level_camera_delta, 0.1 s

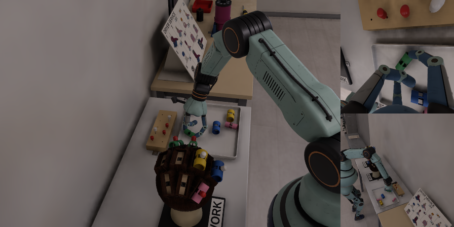R 27 868 885, -28 92 -27, 66 39 65, 51, tips 0 29 103, 33 18 147, -31 18 147. Base. Camera 867, -4 65 75, 100 5 0

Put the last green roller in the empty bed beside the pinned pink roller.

R500488499501500501496t500500500i497500499m503499500 B500500500
